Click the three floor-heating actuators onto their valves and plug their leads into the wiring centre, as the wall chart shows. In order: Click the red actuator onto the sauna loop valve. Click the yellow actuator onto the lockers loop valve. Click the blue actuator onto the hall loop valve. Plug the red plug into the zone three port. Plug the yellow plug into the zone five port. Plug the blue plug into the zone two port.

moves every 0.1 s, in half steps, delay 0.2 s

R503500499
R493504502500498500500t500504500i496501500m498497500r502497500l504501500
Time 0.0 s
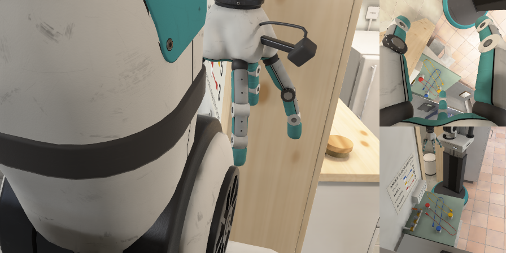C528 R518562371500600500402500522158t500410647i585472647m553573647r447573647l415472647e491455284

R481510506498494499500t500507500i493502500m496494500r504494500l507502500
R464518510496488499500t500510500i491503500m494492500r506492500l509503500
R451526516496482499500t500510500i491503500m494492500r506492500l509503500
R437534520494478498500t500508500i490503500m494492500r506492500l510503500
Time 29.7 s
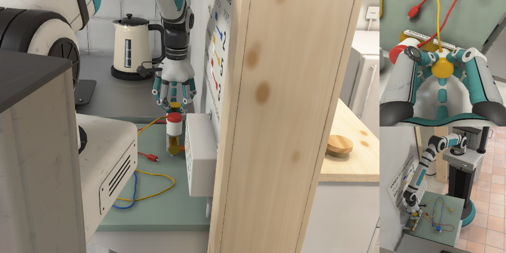C528 R497628520500600500551500586034t500475645i523492645m514520645r485520645l476492645e476507438

R499498497t500522488i470510480m482475481r519474480l529510481
Rt500508497i489504495m493490495r507490495l511504495
Rt500499500i500500501m500499500r500499500l500500501
Ri500499500m500500499r500500499l500499500
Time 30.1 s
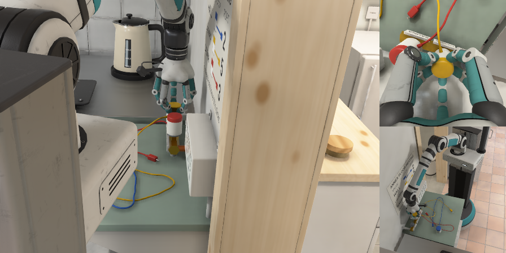C528 R496628520500600500551500586035t500475645i524492645m515521645r484521645l476492645e476507438

Rt500500499i500500499m500500499r500500499l500500499
Rt500500499i500500499m500500499r500500499l500500499
Rt500499499i501500499
Rm501500500
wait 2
R501486498t500499501i502499501m501501500r500501500l499499500
R501472498t500493501i508497501m504506500r496506500l493497500
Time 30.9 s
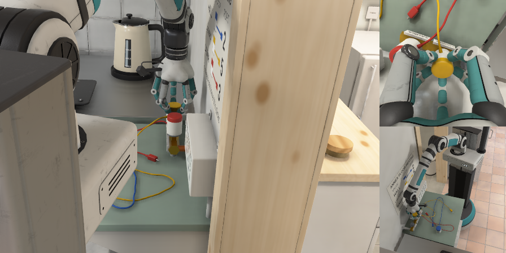C528 R496628520500600500551500586040t500472644i526492645m516523645r483523645l473491645e476507438

R499452496t500492502i509497501m505507501r495508501l491497501
R492444497500498500500t500493501i507498501l493498501
R459460502499494502500t500496501i504499501m503504501
R420490505497490501500
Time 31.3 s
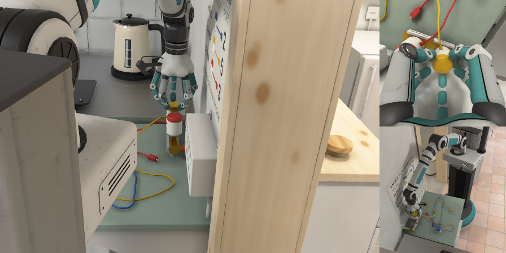C528 R496620520500600500551500586054t500465646i533489646m520528646r479528646l466489646e475502435

R395514507498488499500
R387526508498488499500i501500500
R385532507500488500500
R389532507500486500500
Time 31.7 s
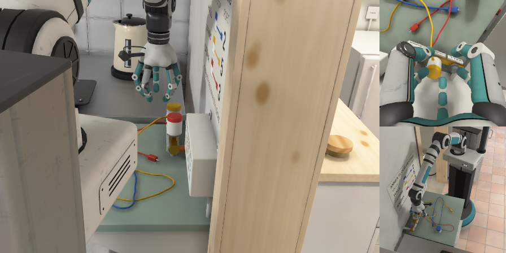C528 R478620521500600499544501590059t500463646i535488647m522531646r478531646l465488646e465502437

R398532506502486501500
R409532505502488501500
R427530503502492501500
R446530502501494503500
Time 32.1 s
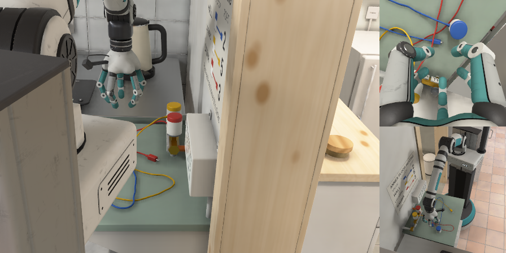C528 R454627523501600499535501594059t500463646i536488647m522531646r478531646l465488646e453507440

R470530500
R490526498502498501500
R501514498
hold
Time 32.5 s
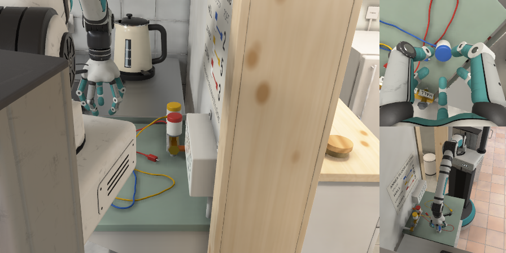C528 R443635523500600499531501595059t500463646i536488647m522531646r478531646l465488646e449511442

hold
hold
R501514496
R501532496
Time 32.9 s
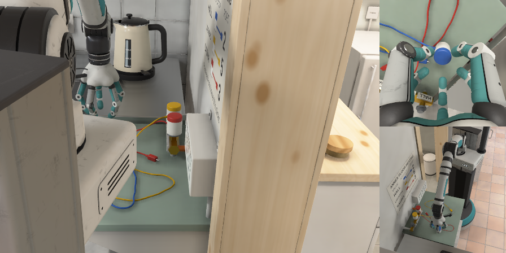C528 R443636523500600500531500595059t500463646i536488647m522531646r478531646l465488646e449512442

R501538498
R500534500
R501528496
R501518496
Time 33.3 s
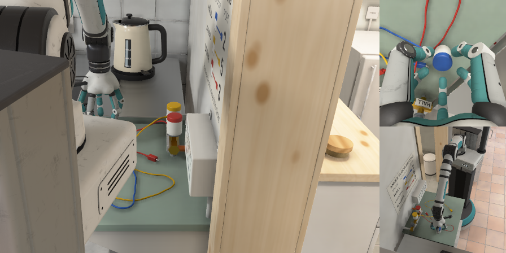C528 R443644524500600500531500595059t500463646i536488647m522531646r478531646l465488646e449517443

R501506498
hold
hold
Rt500503500i497501500m499498500r501498500l502501500
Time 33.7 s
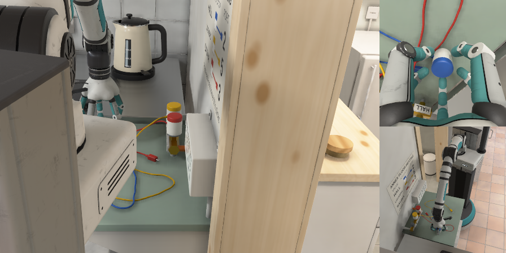C528 R443646523500600500531500595059t500463646i536488647m522531646r478531646l465488646e449519444

Rt500506500i493502500m497495500r503495500l505502500
Rt500509500i491503500m495492500r505493500l508503500
Rt500511500i489503500m494491500r507491500l510503500
Rt500510500i490503500m493491500r507491500l510503500
Rt500505500i495502500m497496500r503497500l504501500
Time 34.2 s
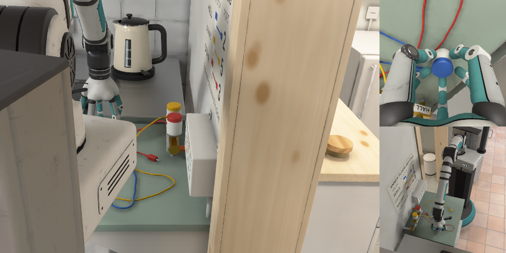C528 R443646523500600500531500595042t500472647i527491647m518524646r482524646l472491646e449519444

Rt500502499i498501499m499499499l501500499
Rt500513493i482506490m489485491r511485491l517506491
Rt500524486i469510479m480474479r520473479l531510480
Rt500530480i461513469m476467470r525466469l539513470
Rt500531479i460513468m475466468r525465468l540513469
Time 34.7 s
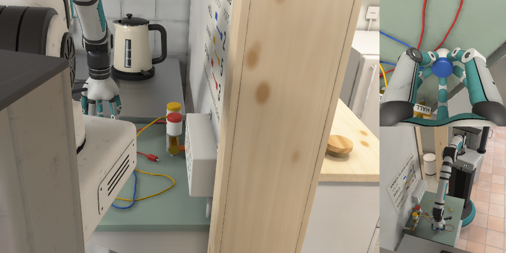C528 R443646523500600500531500595036t500475646i523492646m515521646r484522647l475492646e449519444

Rr525465468
hold
Rr525465467
hold
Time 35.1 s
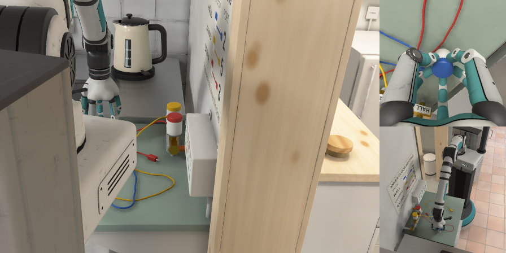C528 R443646523500600500531500595034t500476646i522493646m515521646r484522646l476493645e449519444

R503490497
R503474497
R503456499500502500500
R501438503500504500500
R508432513502516501500
R519432537504538501500
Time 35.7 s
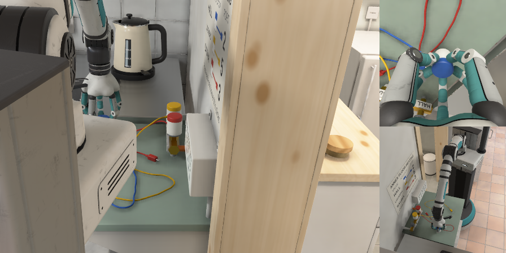C528 R443640524500600500532500595034t500476646i522493646m515521646r484522646l476493645e449514442

R528444551504554501500
R533462557504558501500
R539474550504560501500
R551476540504562501500
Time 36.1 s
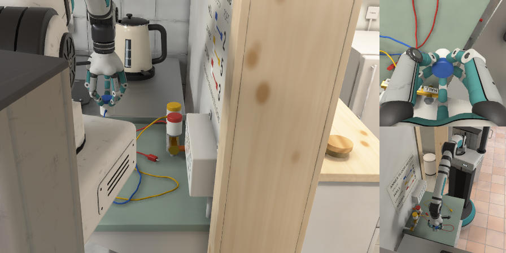C528 R447627533500600502559498581034t500476646i522493646m515521646r484522646l476493645e452515443

R564476528503560503500
R580476514501560503500
R591476501499560502500
R601476490497558501500
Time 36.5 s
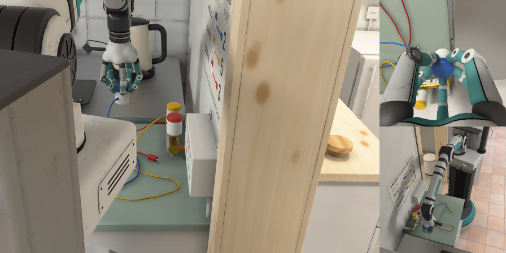C528 R459622541500600504589498545034t500476646i522493646m515521646r484522646l476493645e459520444

R602476484496554501500
R592480482496548501500
R576484483497540501500
R563486485498532499500
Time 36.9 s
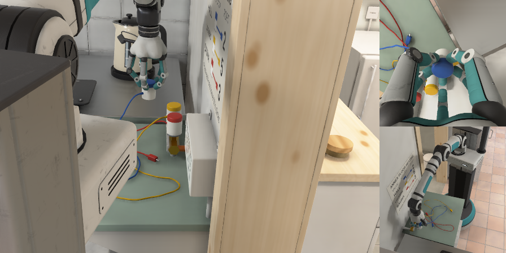C528 R481618540500600501600500504034t500476646i522493646m515521646r484522646l476493645e469520443

R549488488498524499500
R535492491500516500500
R519494494500510500500
R508494495
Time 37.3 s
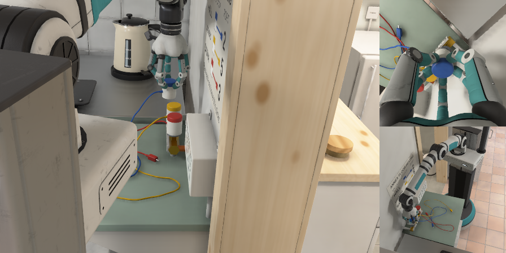C528 R494616538500600500598500481034t500476646i522493646m515521646r484522646l476493645e474520442

hold
hold
R501498498
hold
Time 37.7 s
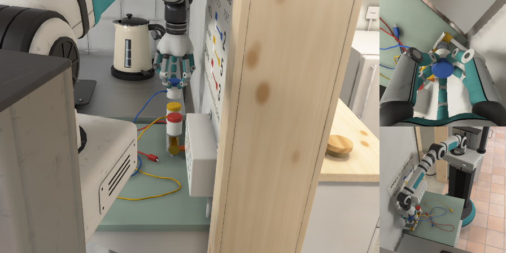C528 R495615537500600500598500478034t500476646i522493646m515521646r484522646l476493645e474520442

hold
R499512497
R499528497
R501536498
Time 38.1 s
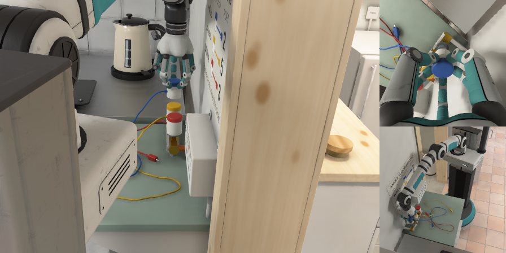C528 R495616537500600500598500478034t500476646i522493646m515521646r484522646l476493645e474521443

R503534497t500529481i461511469m476466468
R501528496
R501522496
R501518496
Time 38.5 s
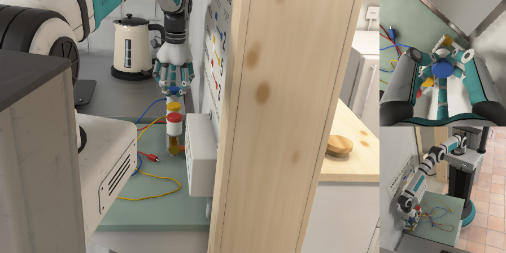C528 R495624538500600500598500478034t500476646i522493646m515521646r485522646l476493645e475526444

R501516496
R501514498
R501518496
R501522496
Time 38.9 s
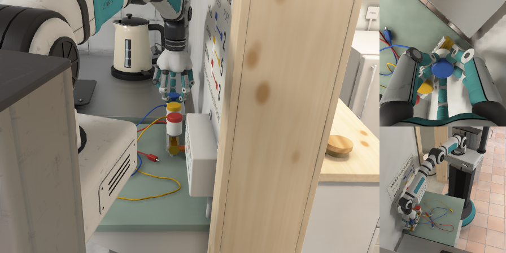C528 R495627538500600500598500478034t500476646i522493646m515520646r485522646l476492645e475529444

R501526496
R501526498t500530480i461513468r525466469
hold
R501518498
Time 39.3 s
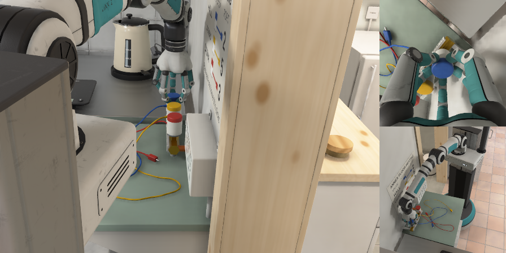C528 R495628537500600500598500478034t500476646i522493646m515520645r484521646l475492645e475530444

R501508496
R501500498
R501492498
hold
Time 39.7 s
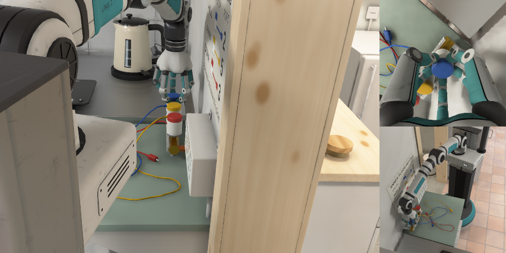C528 R495628537500600500598500478034t500476646i522493646m515520645r485522646l475493645e475529444

R501492498
hold
hold
R501494498
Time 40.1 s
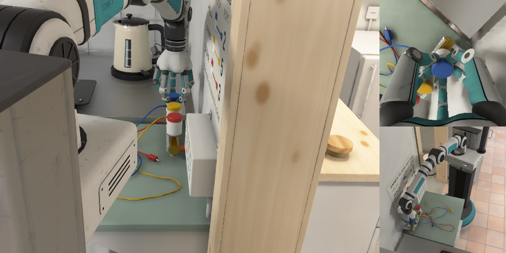C528 R495627537500600500598500478034t500476646i522493646m515520645r485522646l476493645e475528444

R501496498t500524486i468510478m480473479r520472479l532510479
R501498498t500509496i488504494m493490494r508489494l512504494
Rt500499500i500500501m500499500r500499500l500500501
Ri501500500m501500500r500500499l499500500
Rt500500499r500500499
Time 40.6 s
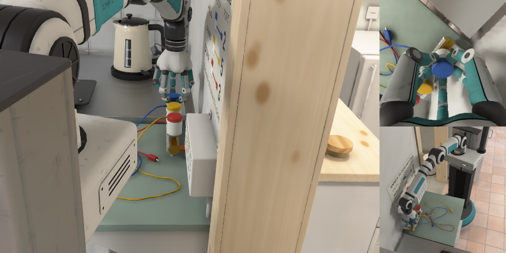C528 R495627537500600500598500478036t500476646i523493646m515521646r484522646l475492646e475528444

Rt500500499i500500499m500500499
Rt500498499i502499499m501501499r499501499l499499499
Rt500496500i503499499m502503499r499502500l497499499
Rt500497500i503499500r499502500
Rm501501500
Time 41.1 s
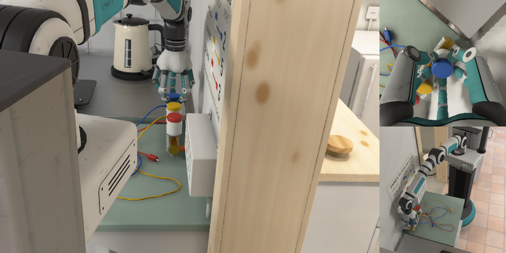C528 R495627538500600500598500478042t500472645i526492646m517523645r482525646l472492645e475529444

Rt500499501i503499501m501500501l500499501
Rt500498501m501500501l500499501
Rm501501501
hold
Ri501499500
R501496496
R501486496
R501472496l499500500
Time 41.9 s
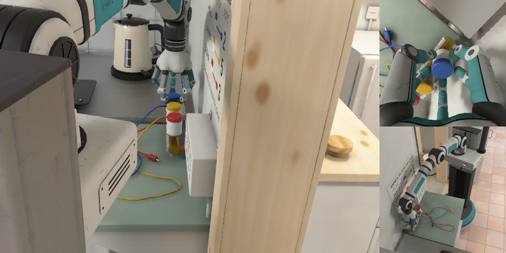C528 R495627538500600500598500478047t500469646i530490646m519525646r481526646l470490646e475528444

R499452496
R496440492500494500500
R483454483496474499500
R468480471492452497500t500501500i499501500m499499500l501500500
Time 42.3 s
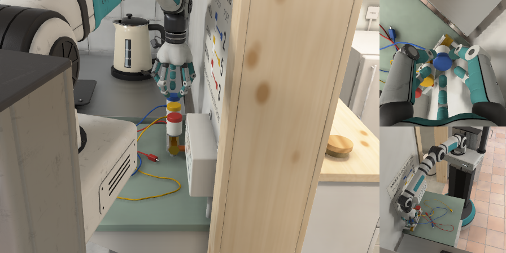C528 R495618537500600500598500480047t500469646i530490646m519525646r481526646l469490646e474521443

R458500463491440497500t500505500i496502500m497496500r502497500l504501500
R456506463491434495500t500508500i492503500m495493500r504494500l507502500
R454512462491434497500t500505500i496501500m497496500r506492500l509503500
R457514461490434498500t500505500i495501500m497496500r502497500l504501500
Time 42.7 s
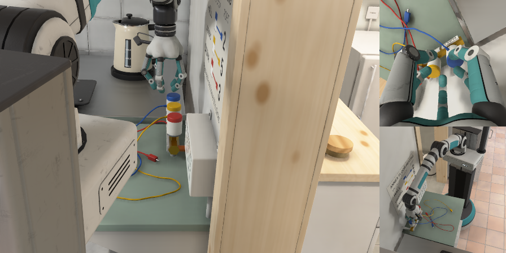C528 R486617530504600495597497523040t500473647i527491647m516522647r483524646l472491646e469513441

R459514462490434498500i496501500m498497500r502497500l504502500
R460512462490432498500t500504498i494502498m496495498r502496498l504502498
R467516462490432498500t500511495i485505492m490487492r509487493l516505492
R471516462489434500500t500500501i499500501m500500501r501499501l501500501
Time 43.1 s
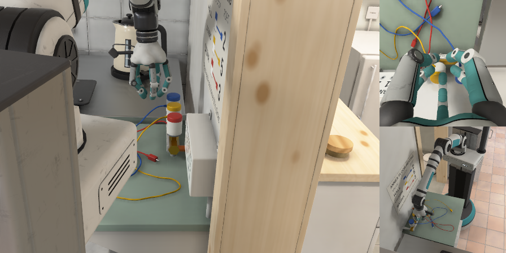C528 R477621522510599491573499568028t500478646i521493646m513518646r487518646l479493646e463507440

R478516462489434500500t500501500i497501499m498497499r502498499l503501499
R484514462489434500500t500495503i506498504m504506504r496505504l493498504
R493516461489434502500t500497501
R498516463489434502500i504499502r498503502
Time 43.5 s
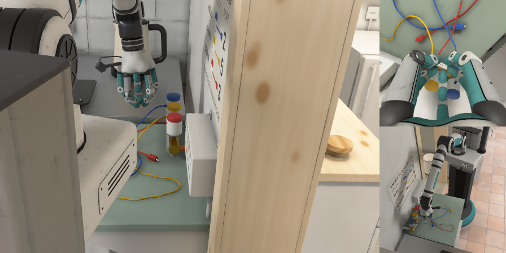C528 R472625514515598490531505595020t500481645i516495645m510514645r490514644l484495644e459503438

R505516462487434502500
R510518461487434502500
R516518461486434503500
R521518461486434503500
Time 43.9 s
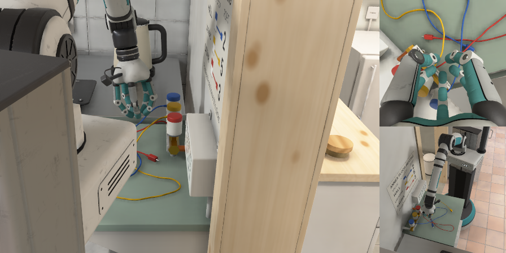C528 R473629506519597489480515597026t500478646i520493647m512517647r488517646l480494647e458500437

R523522461486434503500
R523526461484436503500
R520536467486444503500
R518548475489454502500
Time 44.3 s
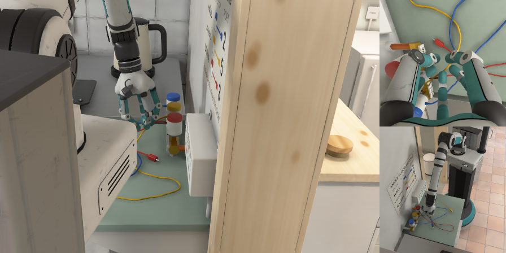C528 R477634498523597488436524573027t500478646i520493647m512517647r488517646l480494647e460499436

R510554489493472502500
R503550503
R500532513
R499512515
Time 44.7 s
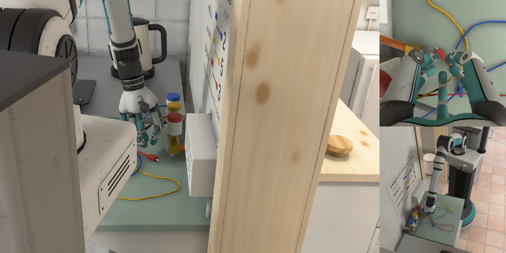C528 R479645496524596488421527555027t500478646i520493647m512517647r488517646l480494647e461506439

R499502508
hold
hold
R506504494
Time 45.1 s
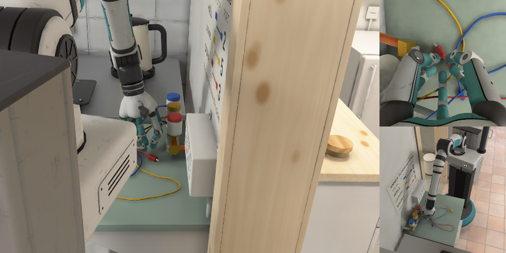C528 R479647498524596488421526556026t500478646i520493647m512517647r488517646l480494647e460508440

R512512490500502500500r500501500
R513514488500504500500
R510512491
R505510493
R504512495
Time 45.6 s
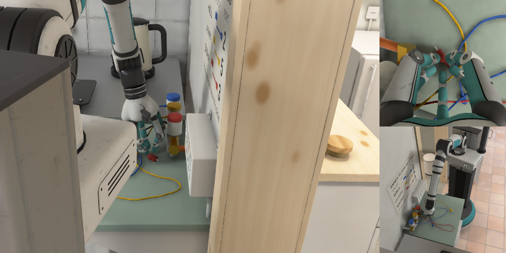C528 R481650497524596488422526557027t500478646i520493647m512517647r488517646l480494647e462510441

R503512497
R501512496
R502506494500496500500
R505504493500492500500
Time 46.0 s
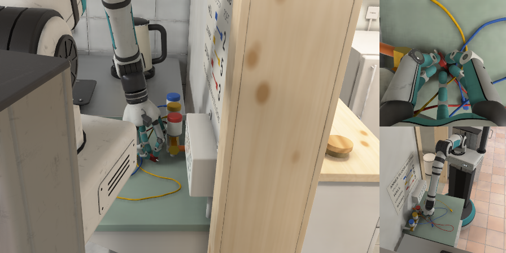C528 R481653496524596488422527557027t500478646i520493647m512517647r488517646l480494647e462512442

R507504492500490500500
R508506490502488501500t500499501
R508506490502488501500t500498502r499500501
R508506490499490502500
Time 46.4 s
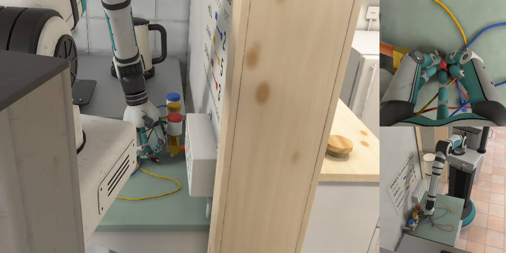C528 R482653496525596489419527552026t500480645i520493647m512517647r488518646l480494647e462511441

R507506492499494502500t500496502
R505506493t500498501i498501500m499498500r502498500l502500500
Rt500499501i495502500m497496500r504495500l505501500
Rt500499501m497496500
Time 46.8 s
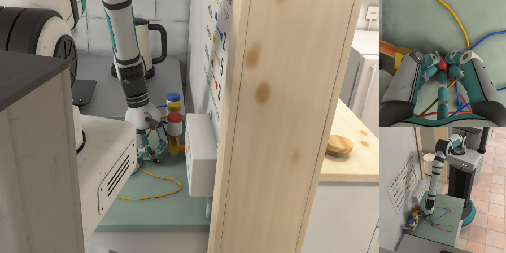C528 R483653495525596490416527547026t500480646i520493647m512517647r487517647l480494647e463510441

Ri495502500m497495500r501499499l505502500
Ri495502500m500499500l505502500
Ri495501500l505502500
Ri499500500l505502500
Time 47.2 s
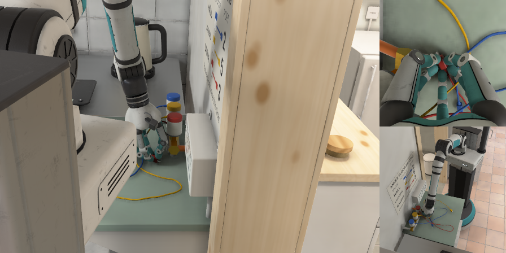C528 R483653495525596491416527547021t500480646i515495647m510514648r488515647l485495647e463510441

Rt500505498i490503495m494491495r506493496l509503495
Rt500517490i474508481m483477482r516479483l525508481
Rt500527481i461512465m476467466r523469469l537512465
Rt500530478i459512459m474465461r524469465l539512460
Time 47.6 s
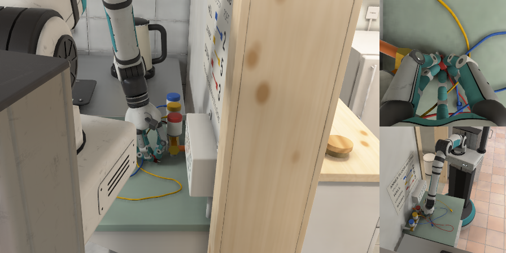C528 R483653495525596491416527547019t500481646i513497647m510513647r490513646l488496647e463510441

R502492494i460512460l539512461
R501478496r523470467
R497462501i460512461m474467462l538513462
R495452502
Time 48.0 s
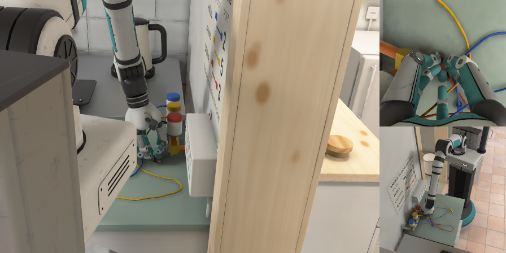C528 R483653494525596490416527547016t500481646i512497646m510511646r491510644l489496646e463508440

R492454504
R494464504
R497480501
hold
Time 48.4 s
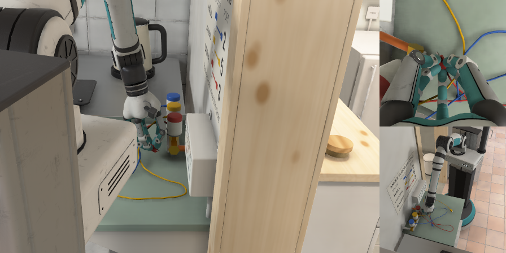C528 R482643495525596491416526547016t500481646i512497646m510511646r491510644l489496646e462502438

R501498498
hold
R501496496
R503484492501498498500
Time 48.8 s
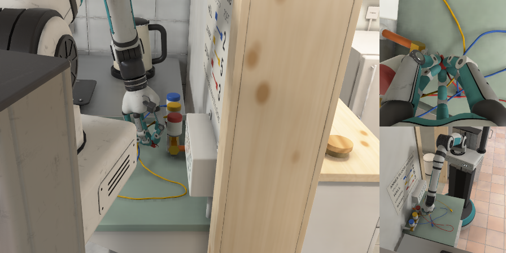C528 R482642496525596491416526547016t500481646i512497646m510511646r491510644l489496646e461502437

R505470487499494496500
R506458472496488492500
R507454458491482488500
R508464437483472481500
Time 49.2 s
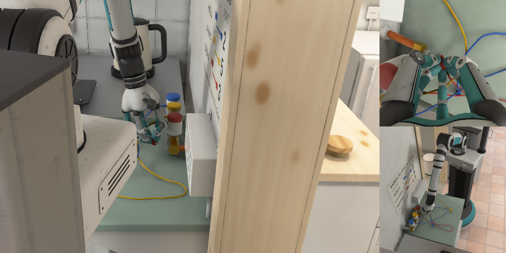C528 R482638494527596491415529544016t500481646i512497646m510511646r491510644l489496646e461497435

R508478420477462475500
R506488413473456473500
R507496411472456473500
R510500421473460475500
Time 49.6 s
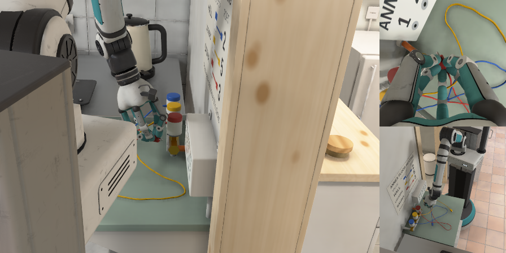C528 R484631479544589488413546518016t500481646i512497646m510511646r491510644l489496646e455490430

R513500430476464479500
R515502440478468484500
R520504450481474487500
R529504468488484491500
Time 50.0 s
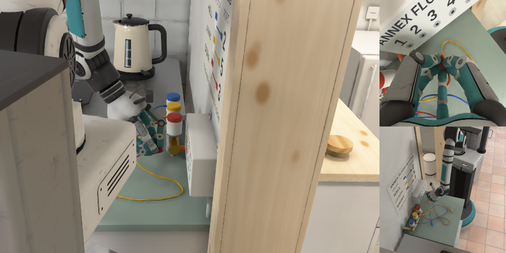C528 R487631463563577488422561483016t500481646i512497646m510511646r491510644l489496646e450489430

R534506487495492496500
R532506494499498497500
R520502497
R509498499
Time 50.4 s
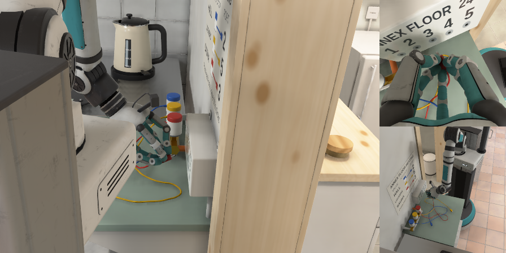C528 R493632458568572489428563470016t500481646i512497646m510511646r491510644l489496646e453491431

R503498499
hold
hold
R491506497504500508500
R478514496509500516500
